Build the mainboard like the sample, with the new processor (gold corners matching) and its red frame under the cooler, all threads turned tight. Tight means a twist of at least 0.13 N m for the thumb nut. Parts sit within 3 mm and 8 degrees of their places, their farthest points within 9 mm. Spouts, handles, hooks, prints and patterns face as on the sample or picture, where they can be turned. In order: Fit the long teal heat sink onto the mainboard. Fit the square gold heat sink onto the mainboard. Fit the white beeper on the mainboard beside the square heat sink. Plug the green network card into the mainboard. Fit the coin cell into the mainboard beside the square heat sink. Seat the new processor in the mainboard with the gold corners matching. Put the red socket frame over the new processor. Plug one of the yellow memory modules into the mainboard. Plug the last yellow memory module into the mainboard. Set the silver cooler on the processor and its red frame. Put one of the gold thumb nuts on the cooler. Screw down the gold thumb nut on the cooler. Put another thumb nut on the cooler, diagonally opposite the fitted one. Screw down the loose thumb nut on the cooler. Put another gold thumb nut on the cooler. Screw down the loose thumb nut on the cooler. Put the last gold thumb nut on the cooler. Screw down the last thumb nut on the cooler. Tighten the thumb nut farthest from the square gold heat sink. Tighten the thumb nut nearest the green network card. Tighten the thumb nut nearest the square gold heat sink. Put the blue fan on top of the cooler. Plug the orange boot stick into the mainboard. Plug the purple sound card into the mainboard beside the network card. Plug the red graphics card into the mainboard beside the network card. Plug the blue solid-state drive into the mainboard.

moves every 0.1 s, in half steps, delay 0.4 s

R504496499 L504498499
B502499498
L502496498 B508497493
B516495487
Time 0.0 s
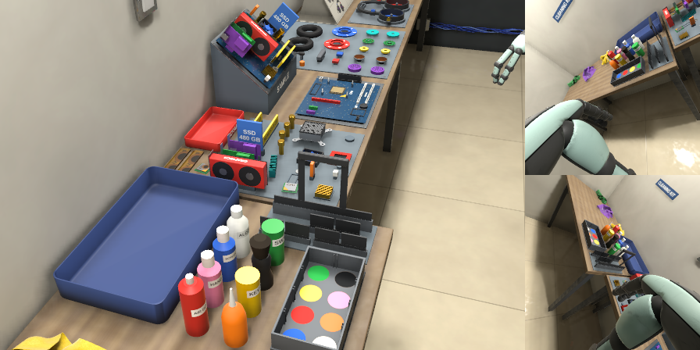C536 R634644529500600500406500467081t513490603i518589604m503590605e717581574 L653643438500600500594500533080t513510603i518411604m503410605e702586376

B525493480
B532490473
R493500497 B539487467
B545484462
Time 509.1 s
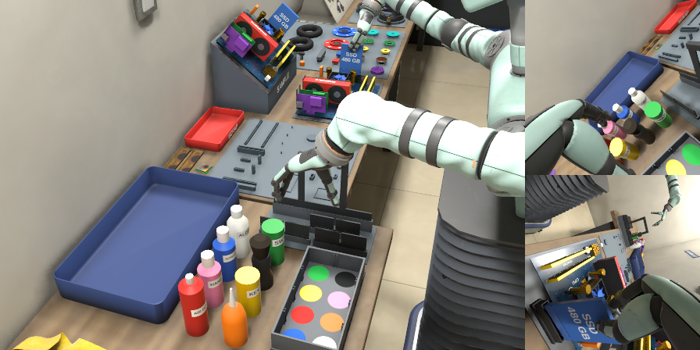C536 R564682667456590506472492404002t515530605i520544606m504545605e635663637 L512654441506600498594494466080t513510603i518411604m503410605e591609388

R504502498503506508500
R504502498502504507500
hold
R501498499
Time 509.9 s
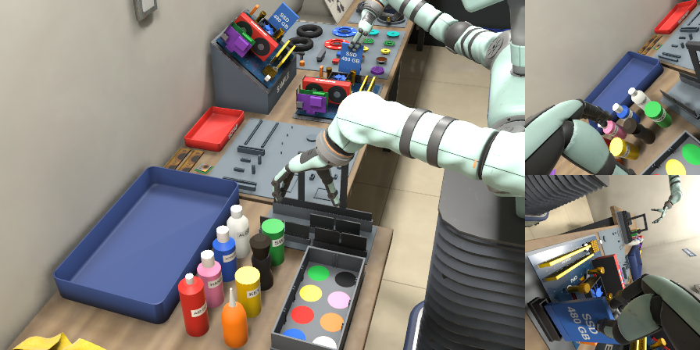C536 R564682667452588508469492405002t515530604i520544606m504545605e637665637 L513654441506600498594494466080t513510603i518411604m503410605e591609388

R503498497499498499500
hold
R503498497
R503500497
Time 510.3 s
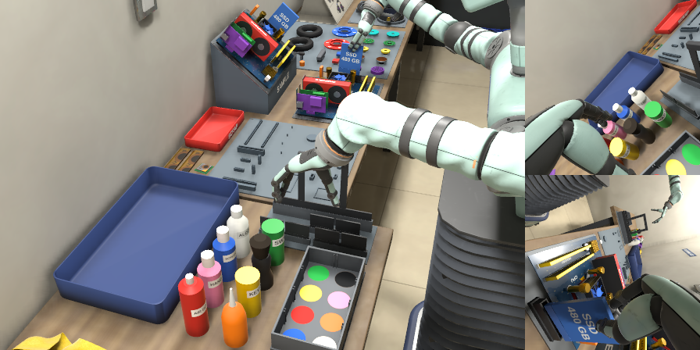C536 R564683667453588508469492405002t515530604i520544606m504545605e637665637 L512654441506600498594494466080t513510603i518411604m503410605e591609388

R504502498
hold
R505498497
R505498497
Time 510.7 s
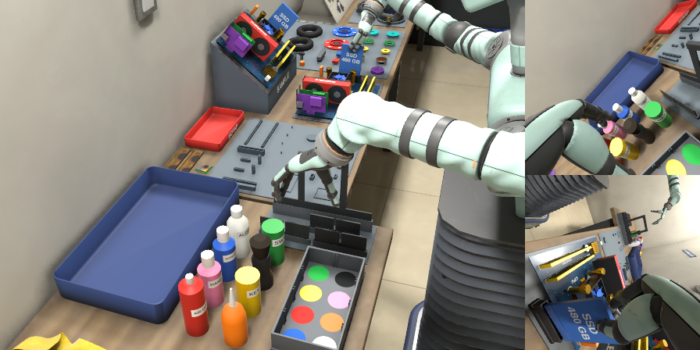C536 R564683667453588507470492405002t515530604i520544606m504545605e637665637 L512654441506600498594494466080t513510603i518411604m503410605e591609388

R505498497
R501500499499500499500
R499500499498500496500
R496500499500500494500
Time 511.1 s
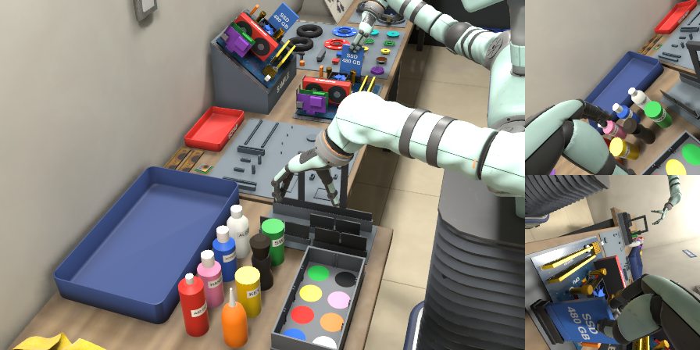C536 R565684667453588507470492405002t515530604i520544606m504545605e638666637 L512654441506600498594494466080t513510603i518411604m503410605e591609388

R496500502500500494500
Rt502517493i497487494m500495497
R501496499
hold
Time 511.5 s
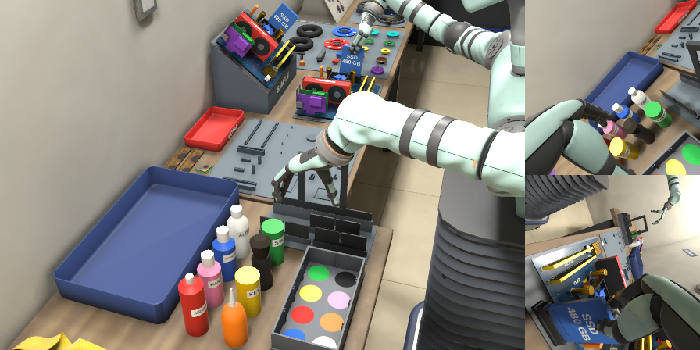C536 R564685667455589507470492405002t515530604i520544606m504545605e637666637 L512654441506600498594494466080t513510603i518411604m503410605e591609388

hold
R499502499500500497500t501522491i493484492
R499508499498500496500t503533482i493477486m500491495
R499508499500500494500t504538476i493473483m500489494
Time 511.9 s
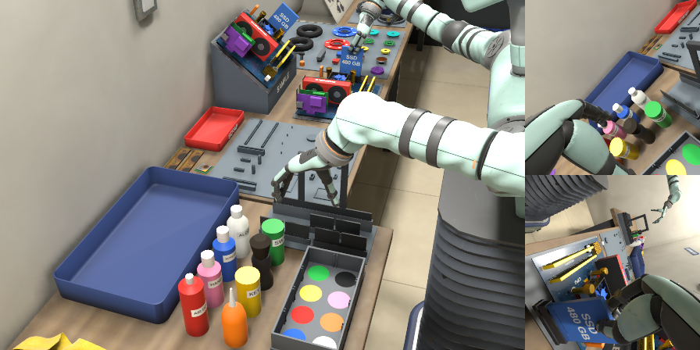C536 R564685667456590506470492405002t515529604i523543606m504544605e635665637 L512654441506600498594494466080t513510603i518411604m503410605e591609388

R497508500t505538476
R497508500500502497500i497473484
R500508500500502497500
R500512500
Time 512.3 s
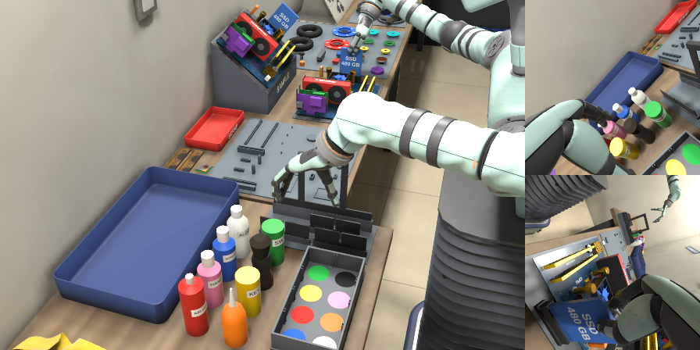C536 R563687667458591506469492405001t514530604i519543606m505544605e634665637 L512654441506600498594494466080t513510603i518411604m503410605e591609388

R500516503
R500516503
hold
hold
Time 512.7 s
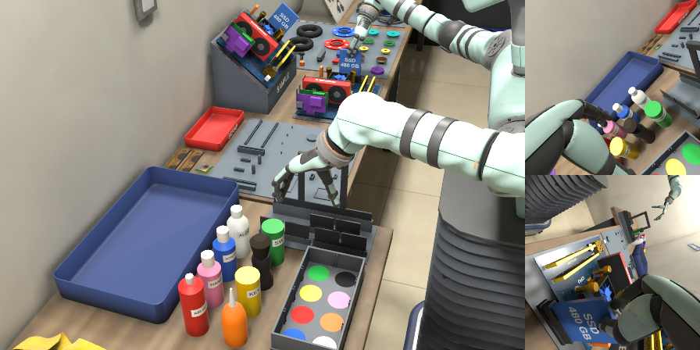C536 R563688667460592506468493405000t513531603i518544606m505545605e633664637 L513654440506600498594494466080t513510603i518411604m503410605e591609388

R501506501t505536478m500487492
R504498498t503528486i498479489m500490495
R504496498t501510496i499492497m500497498
R503494500t501500500i500501500m501501500
Rt500499500i500501500m500501500
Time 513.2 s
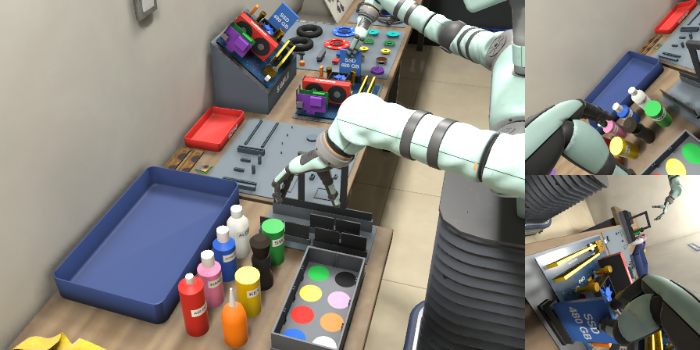C536 R563688667460592506468493405000t513531603i518544606m505545605e632665637 L513655440506600498594494466080t513510603i518411604m503410605e590609388

R503492497t500499500i500502500m500502500
R503480497t500499500m500502500
R504464498t500498499i500502499
R511452499t500492500i500510499m500508500
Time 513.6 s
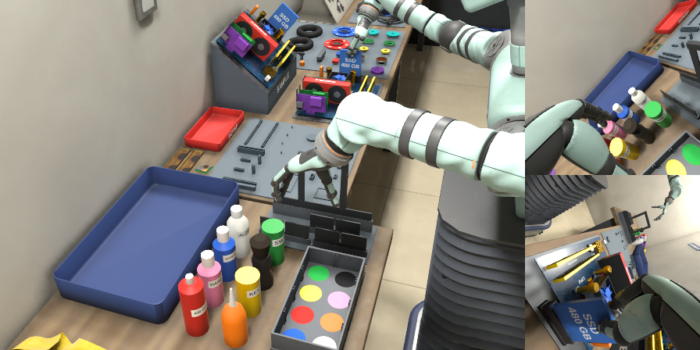C536 R563688667461592506468493406004t514529604i518545606m505546605e633664637 L512654441506600498594494466080t513510603i518411604m503410605e591609388

R520446502t499487500i500516499m500513500
R537448503t499483501i500519500m499518500
R549456506t500482500i500519500m499519500
R547470507t500485500i500515500m499516500
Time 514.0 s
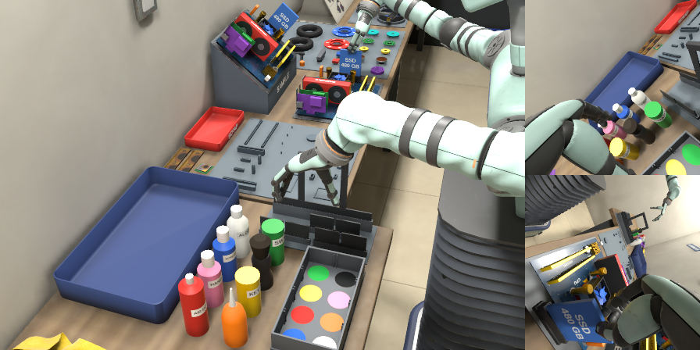C536 R564683667461592506468493405008t513527604i518547606m505548605e633662637 L512654441506600498594494466080t513510603i518411604m503410605e591609388

R539480505t500491500
R523494501t500496500
R511506499
hold
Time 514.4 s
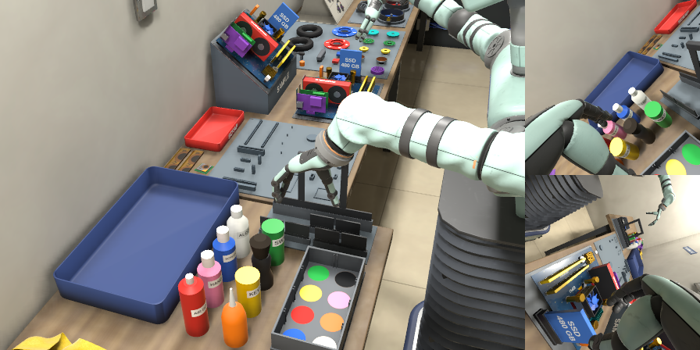C536 R572673669461592507468493405047t513509604i518569605m504568605e639656639 L512654441506600498594494466080t513510603i518411604m503410605e591609388

R503502497
hold
hold
hold
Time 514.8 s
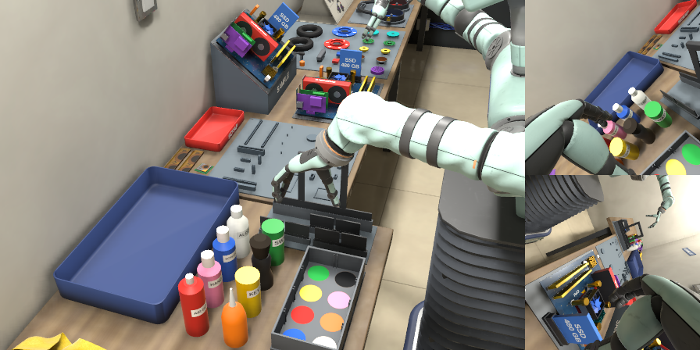C536 R576673669461592506468493406060t513503604i518575605m504575605e644655639 L512654441506600498594494466080t513510603i518411604m503410605e591609388

R501496499
hold
hold
hold
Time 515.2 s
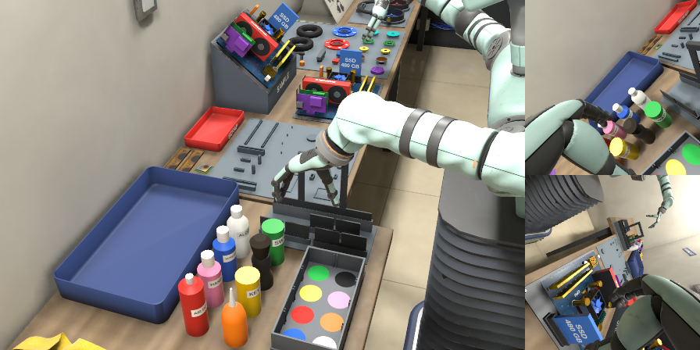C536 R576673669461592506468493405060t513503604i518576605m504575605e644656639 L512654441506600498594494466080t513510603i518411604m503410605e591609388

hold
hold
hold
hold
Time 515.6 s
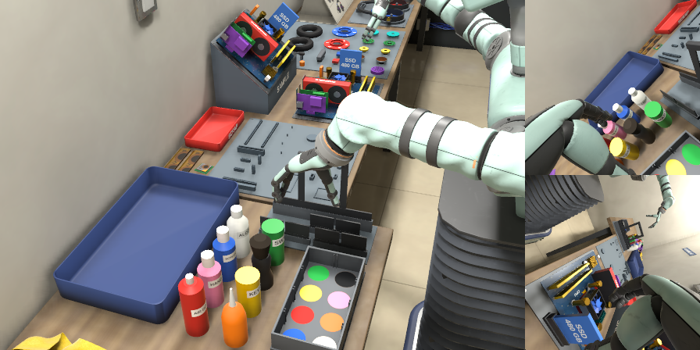C536 R576673669461592506468493406060t513503604i518576605m504575605e644655639 L512654441506600498594494466080t513510603i518411604m503410605e591609388

hold
hold
hold
hold
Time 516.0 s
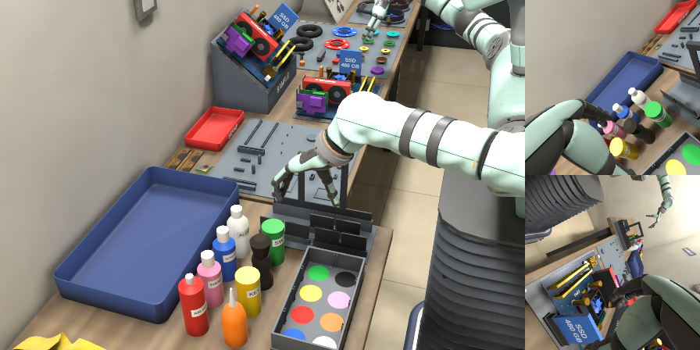C536 R576673669461592506468493405060t513503604i518576605m504575605e644655639 L512654441506600498594494466080t513510603i518411604m503410605e591609388

done
